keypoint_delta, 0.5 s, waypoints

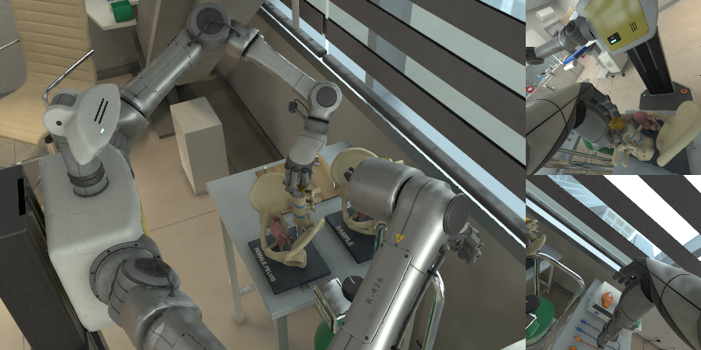R 220 653 554, 0 100 0, 93 0 37, 104, tips 9 -10 133, 25 112 135, 7 113 135, -11 113 131. L 33 869 994, -1 100 -5, 51 5 86, 19, tips 16 -34 134, 26 -69 135, 6 -69 135, -11 -47 60. Base. Camera 1117, -4 64 77, 100 7 0

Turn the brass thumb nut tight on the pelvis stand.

R500500499499500500499500500 L503500492495499475487501548t500484495i498506498m500507497r500500500 B500500500
